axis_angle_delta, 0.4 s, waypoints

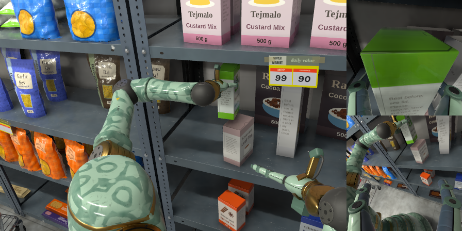R 345 -89 304, 9 93 -35, 90 -23 -38, 83, tips 0 -50 96, 0 49 97. L 470 354 294, 77 62 -18, 63 -78 0, 49, tips 0 29 96, 0 -31 97. Camera 53 -456 697, 23 84 -49, 94 -32 -10

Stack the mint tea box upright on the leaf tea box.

right position: 0.0 0.0 0.0; rotation: 0.29 -0.95 -0.08 0.1
left position: 1.7 -3.6 -0.6; rotation: -0.01 -0.07 -1.00 4.7; gripper: 3.3; thumb: 0.0 -2.5 -0.6; index: 0.0 4.0 -1.6
